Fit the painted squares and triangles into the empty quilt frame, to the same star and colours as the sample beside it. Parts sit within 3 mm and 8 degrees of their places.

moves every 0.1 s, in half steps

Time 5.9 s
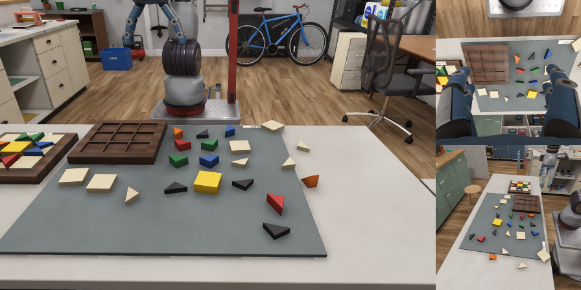C530 R456534461501600500600499498126t518426647i518574647m482574647r482426647e470461553

hold
B499500506
B496500520
B493500537
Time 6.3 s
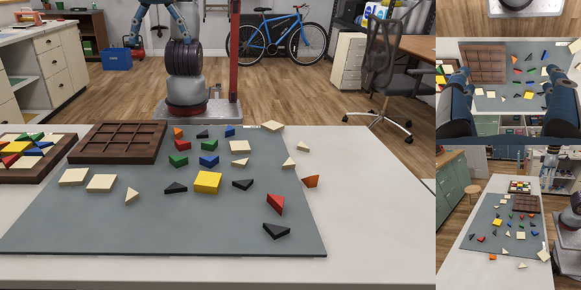C530 R462534461501600500600499502126t518426647i518574647m482574647r482426647e471461554

B490500552
B488501560
B488501560
B490501553
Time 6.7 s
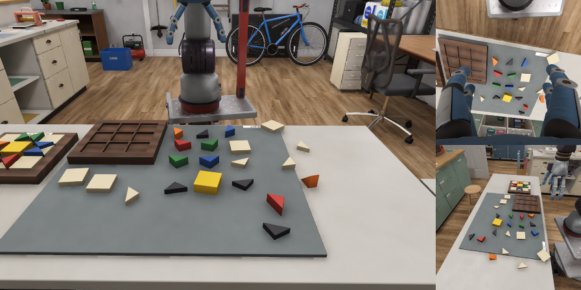C530 R486534468501600500598499520126t518426647i518574647m482574647r482426647e479461560

B493502540
B496501523
hold
hold
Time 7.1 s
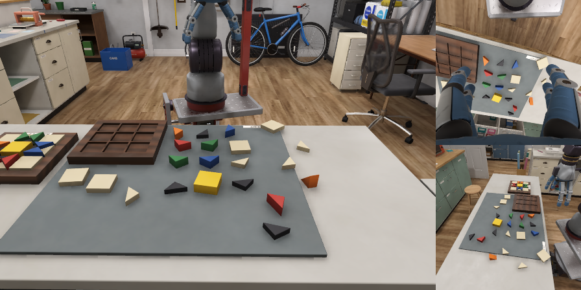C530 R495534470501600500597499526126t518426647i518574647m482574647r482426647e483461564

hold
hold
hold
R504504500t500503500i500497500m500497500r500503500
R510510499500498500500t500507500i500493500m500493500r500507500
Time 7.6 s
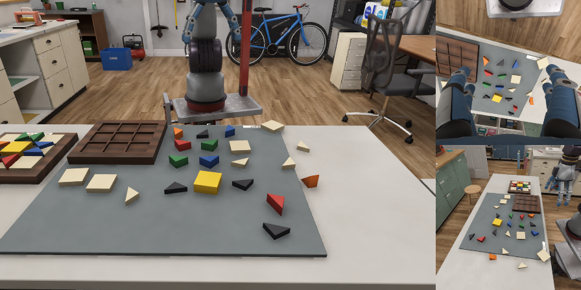C530 R495535470501600500597499525126t518427647i518573647m482573647r482427647e483461563

R522520498500494500500t500510500i500490500m500490500r500510500
R533528498500490500500t500510500i500490500m500490500r500510500
R542534498500488500500t500509500i500490500m500490500r500510500
R546540495500488500500t500507500i500490500m500490500r500510500
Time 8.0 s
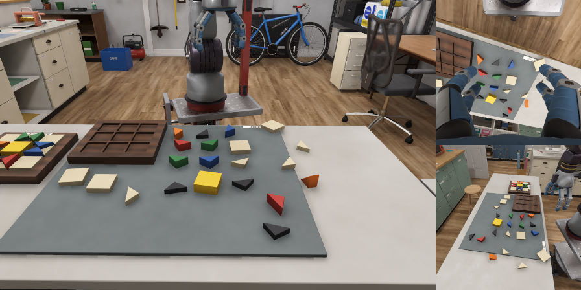C530 R502540470501600500595499532105t518440647i518560647m482560647r482440647e480460560

R548548496500488500500t500505500i500489500m500489500r500511500
R550554496500488500500t500505500i500489500m500489500r500511500
R549558497498488499500t500506500i500489500m500489500r500511500
R548562496498488499500t500507500i500489500m500489500r500511500
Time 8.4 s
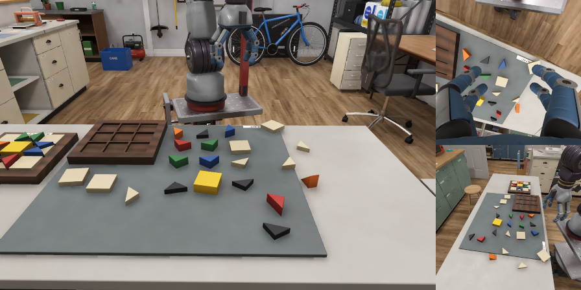C530 R512552469500600500592500540085t518447647i518547647m482547647r482453647e479459552

R548564496501488498500t500508500i500496500m500496500r500504500
R548566496501488498500t500509500i500496500m500496500r500504500
R548566496498488499500t500508500
R548564496498488499500t500503499i500488498m500488498r500512498
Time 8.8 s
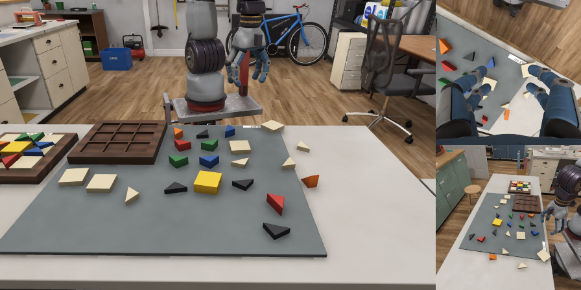C530 R523566469500600500588500548068t518457647i518541647m482541647r482459647e483457541

R549564495501488498500t500499500i500499500m500499500r500501500
R548562496501488498500t500502500
R549560497500488500500
R549554497500488500500i500502500m500502500r500498500
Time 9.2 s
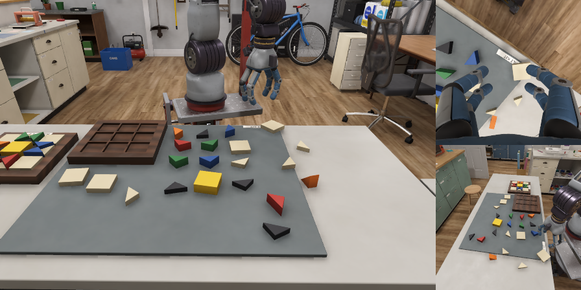C530 R533580468500600500583500556064t518459647i518539647m482539647r482461647e492457527

R546550495498488499500
R540544497499490497500
R532538499501492498500
R523530499500494500500
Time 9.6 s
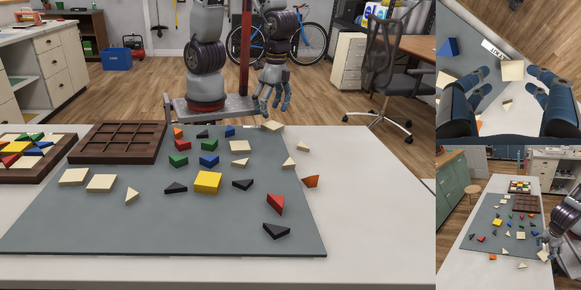C530 R542590467500600500578500562064t518460647i518540647m482540647r482460647e500459518

R513520498
R505512498500498500500
hold
hold
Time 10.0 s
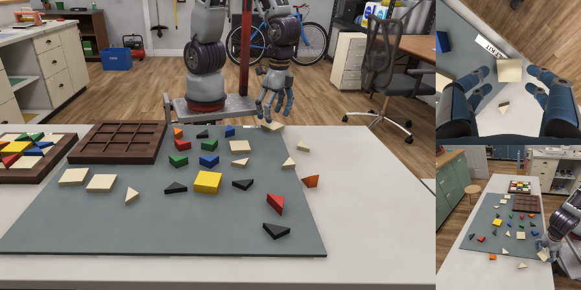C530 R544593467500600500577500563064t518460647i518540647m482540647r482460647e503460515

R499500502
hold
hold
hold
R502518501
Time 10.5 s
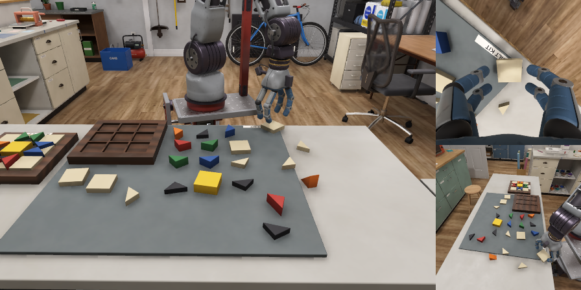C530 R544593467500600500577500563064t518460647i518540647m482540647r482460647e503460515

R503534499501498498500
R503540499
R502532501
R502522501
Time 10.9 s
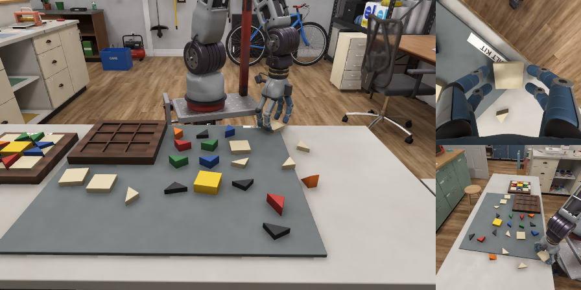C530 R545601467500600501577499564064t518460647i518540647m482540647r482460647e508462510

R500512500
R500506500
hold
hold
Rt500504500i500496500m500496500r500504500
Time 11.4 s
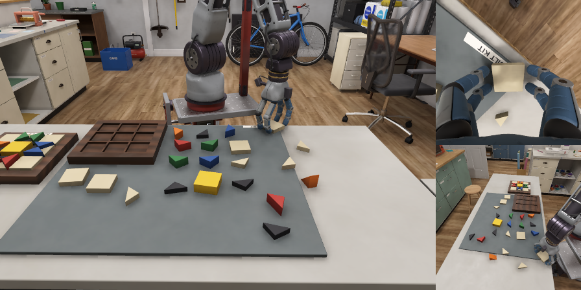C530 R545602467500600500577499564063t518460647i518540647m482540647r482460647e509463509

Rt500507500i500493500m500493500r500507500
Rt500510500i500490500m500490500r500510500
Rt500502500i500498500m500498500r500502500
Rt500504499i500493499m500493499r500507499
Rt500508498i500487497m500488497r500512497
Rt500510498i500485497m500486497r500514497
Ri500486497
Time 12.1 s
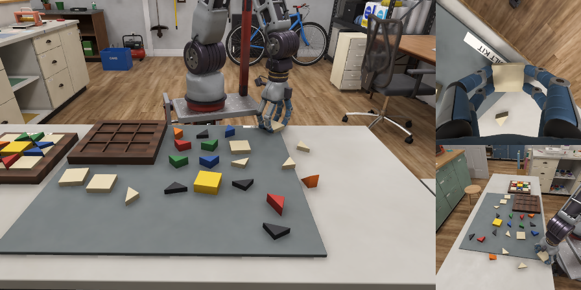C530 R545602467500600500577499564051t518467647i518534646m482534646r482466647e509463509

hold
hold
R492488493500502500500
R479476484500506500500
R450462466501512498500
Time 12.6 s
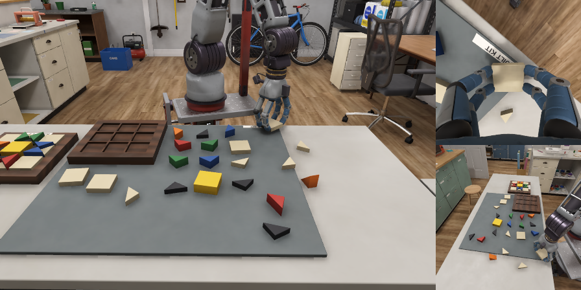C530 R541599465501600501579499562051t518467647i518534646m482534646r482466647e506462510

R421456448501518498500
R397462442501522498500
R382476445503524499500
R374488452503526499500
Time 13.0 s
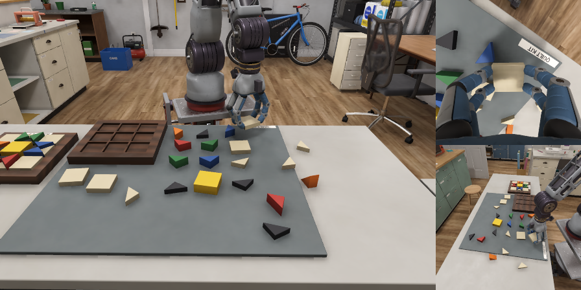C530 R519592452503600502588496548051t518467647i518534646m482534646r482466647e496460512

R369496460502526501500
R367500473502526501500
R365502483502526501500
R366502495504526502500
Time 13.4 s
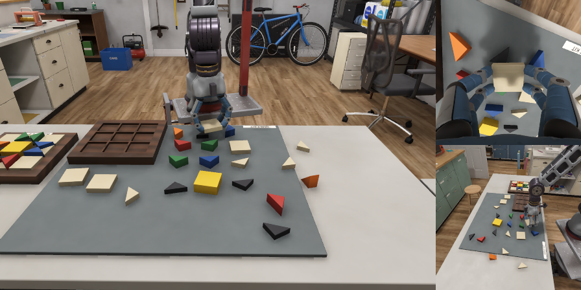C530 R490592447505600503595495529051t518467647i518534646m482534646r482466647e487460510

R365500506504524502500
R365500517504524502500
R369500527504526502500
R378502536504524502500
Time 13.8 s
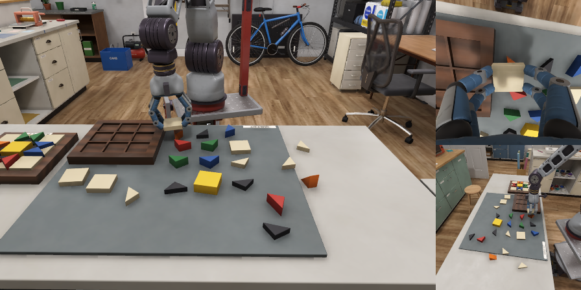C530 R461591450506600504599494511051t518467647i518534646m482534646r482466647e479460509

R388502542504522502500
R414504537502518501500
R441506529502512501500
R467508518504506502500
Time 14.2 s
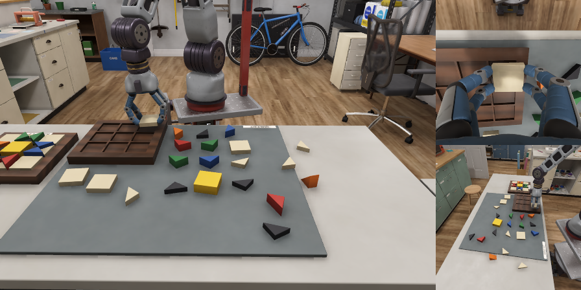C530 R444592457507600505600493499051t518467647i518534646m482534646r482466647e472461511

R486506508
hold
hold
hold
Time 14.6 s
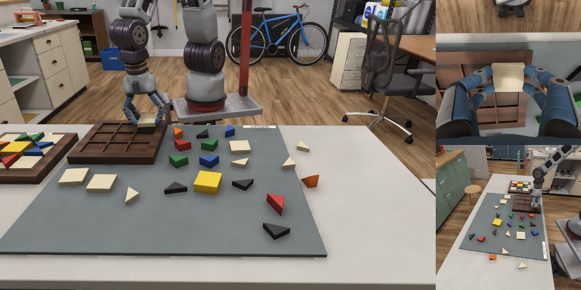C530 R443593458506600506600494499051t518467647i518534646m482534646r482466647e471461510

R500500500500502500500
hold
hold
R499508497
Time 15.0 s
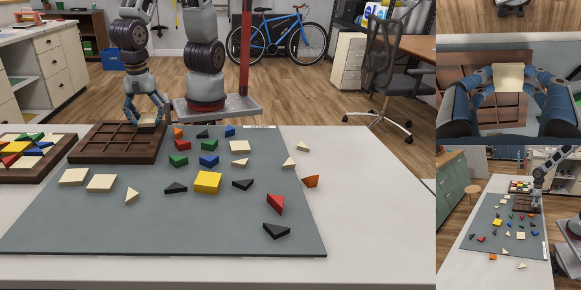C530 R443593458506600506600494498051t518467647i518534646m482534646r482466647e471461510

R498516495497500501500
R498516495
R499510497500500500500
R497506496
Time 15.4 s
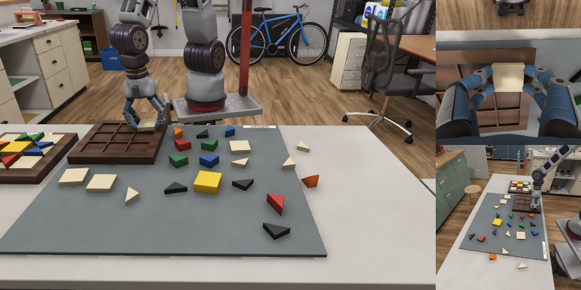C530 R443596457506600505600494498051t518467647i518534646m482534646r482466647e470462508

R496504495
R496502498495500504500
R502502501492500507500
R504502502492500507500
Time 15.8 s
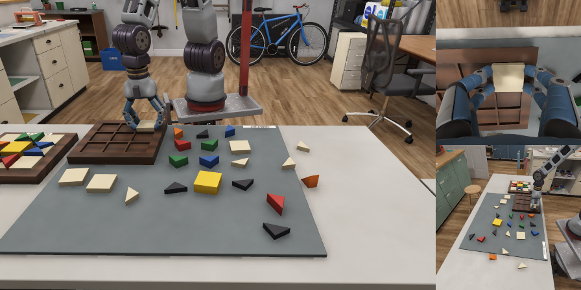C530 R443597457503600501600497498051t518467647i518534646m482534646r482466646e471462508

R502504501494500506500t500507498i500490498m500490498r500510498
R502502501t500502500i500497500m500497500r500503500
R502500501499500502500t500499500i500501500m500501500r500499500
R500500500
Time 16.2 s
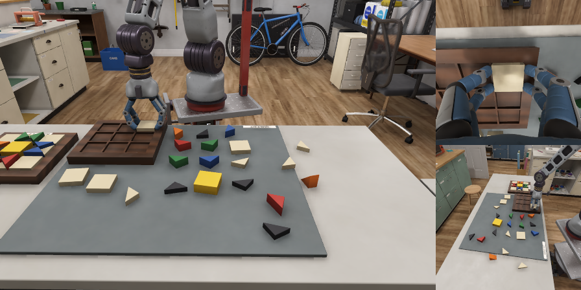C530 R443597457500600499600500498054t518465647i518535647m482535647r482465647e472461510

Rt500499500i500501500m500501500
Ri500501500m500501500r500499500
Rt500497500i500503500m500503500r500497500
Rt500495500i500506500m500505500r500495500
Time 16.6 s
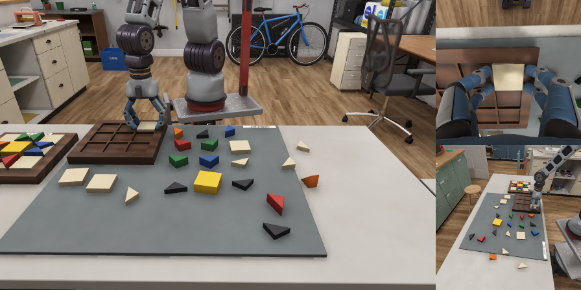C530 R443597457500600499600500498058t518463647i518537647m482537647r482463647e472461509

Rt500496500i500504500m500504500r500496500
hold
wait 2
R502492501
R505482498500504500500
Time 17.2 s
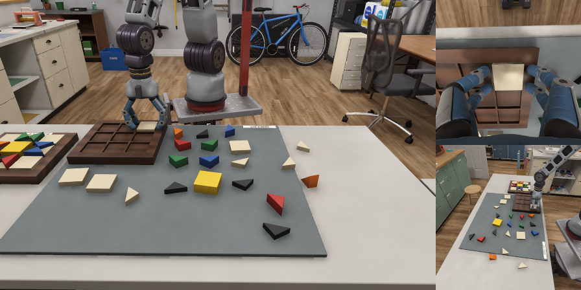C530 R443596457500600499600500498064t518460647i518540647m482540647r482460647e472461510

R524476490500516500500
R548476483500528500500
R576482473500544500500
R598492467500558500500
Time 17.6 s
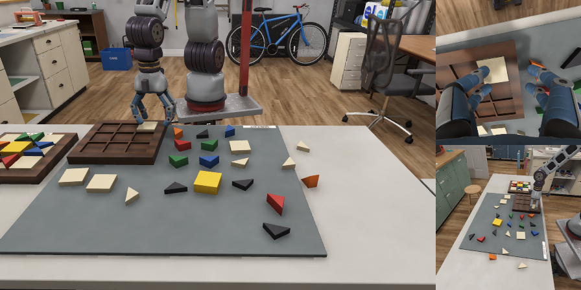C530 R453591454500600499597500477064t518460647i518540647m482540647r482460647e477460513

R609498464500564500500
R611500463499566497500
R613502459499568497500
R613500459498568499500
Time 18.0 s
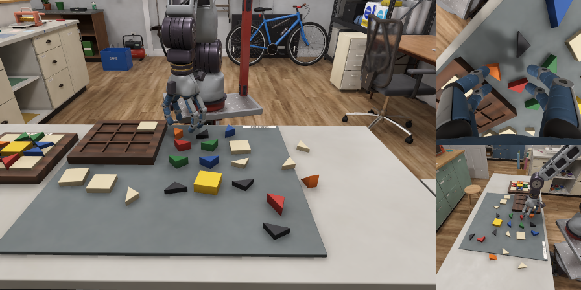C530 R477591446500600500575500434064t518460647i518540647m482540647r482460647e483460510

R614500462498568499500
R612500461499566497500
R609504464499564497500
R601504466499560497500
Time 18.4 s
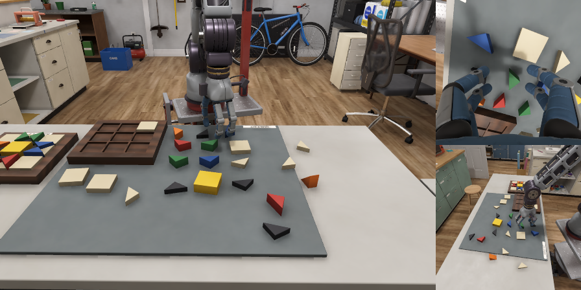C530 R502591438500600500535500406064t518460647i518540647m482540647r482460647e491462504

R579506472499546497500
R554510480501532498500
R531512489501518498500
R514510496498508499500
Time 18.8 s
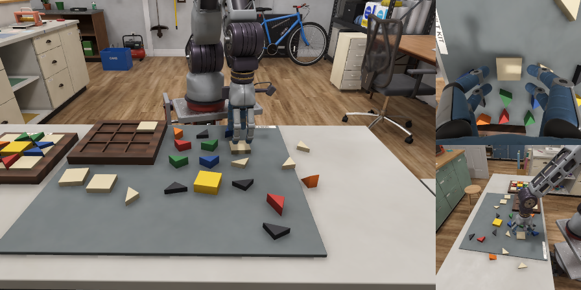C530 R515593434500600500509500400064t518460647i518540647m482540647r482460647e496464498

hold
hold
hold
hold
hold
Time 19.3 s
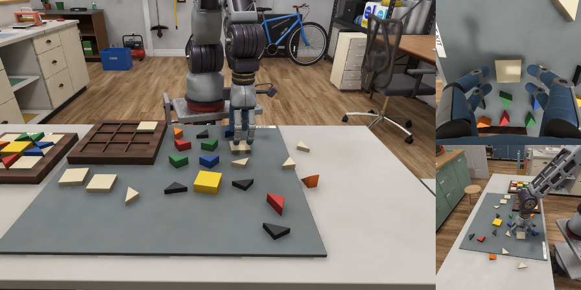C530 R515594434500600499508499400064t518460647i518540647m482540647r482460647e496464498

R498516499
R498534499
R500538500
R500532500
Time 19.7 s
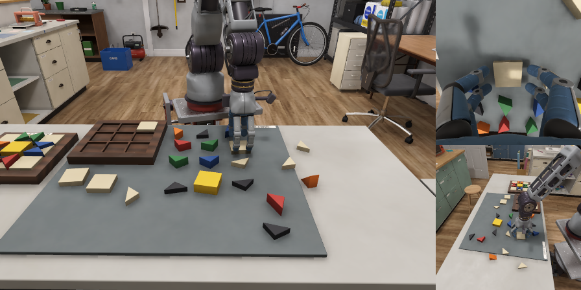C530 R515599433500600499508499400064t518460647i518540647m482540647r482460647e497466494

R500522500
R500512500
R500504500501500498500
hold
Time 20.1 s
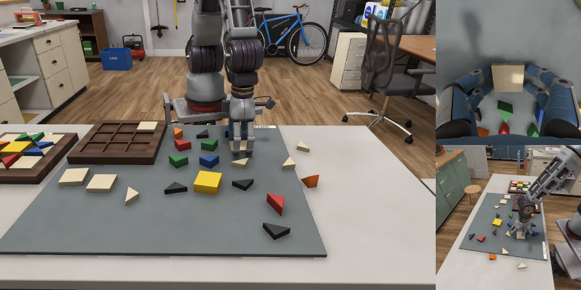C530 R515602433501600500508500400064t518460647i518540647m482540647r482460647e498467492

hold
Rt500502500i500498500m500498500r500502500
Rt500505500i500495500m500495500r500505500
Rt500509500i500491500m500491500r500509500
Rt500510500i500489500m500489500r500511500
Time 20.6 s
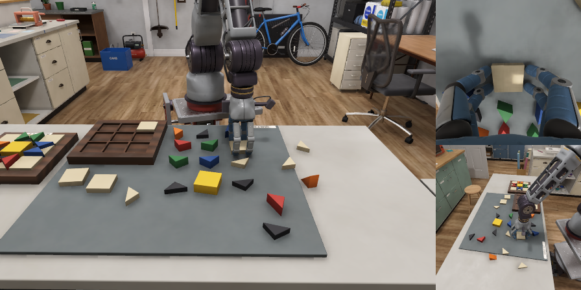C530 R515602433501600500508500400055t518465647i518536647m482536647r482464647e498467492

Rt500505500i500495500m500495500r500505500
Rt500503499i500495499m500496499r500504499
Rt500506498i500490498m500490498r500509498
Rt500510498i500485497m500485497r500514497
Rt500510498
Rm500486497
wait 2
R500488500
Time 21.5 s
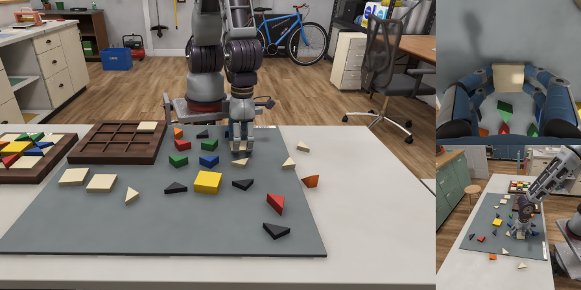C530 R515602433501600500508500400051t518467647i518534647m482533647r482466647e498467492

R497476501
R489462499
R476458498
R446462495502502501500
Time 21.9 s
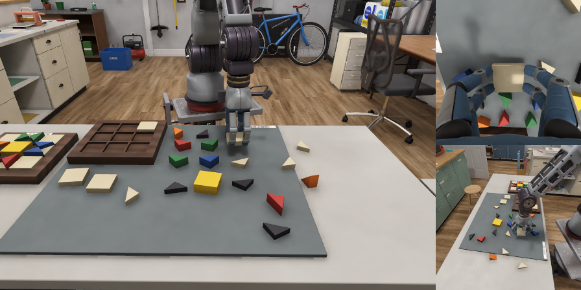C530 R511594433501600500508500400051t518467647i518534647m482533647r482466647e495464497

R415474492503504499500
R394488490504506497500
R380496489504506497500
R376500489503504499500
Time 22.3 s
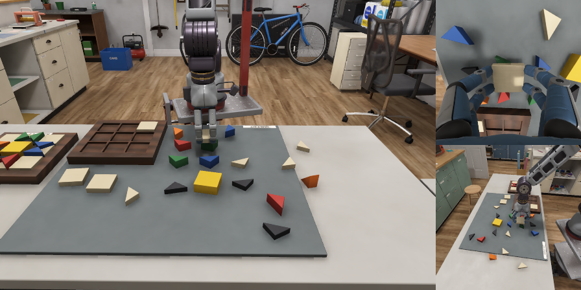C530 R487591430503600502504502400051t518467647i518534647m482533647r482466647e487464498

R375500491503504499500
R376502489503506499500
R377502487503506499500
R382502490503504499500
